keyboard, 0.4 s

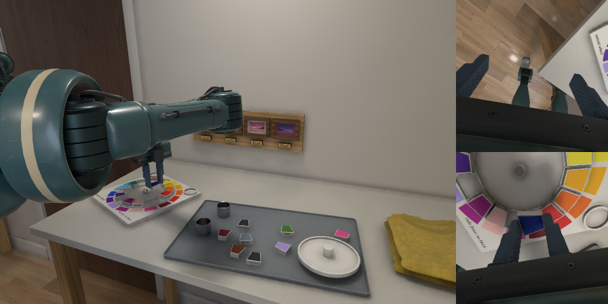R -234 376 842, -1 100 0, 73 1 68, 30. L -613 228 836, 0 100 0, 100 0 3, 110. Base. Camera 450, -1 32 95, 100 2 0

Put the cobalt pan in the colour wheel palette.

R> a91 f3 w31 e31 x3
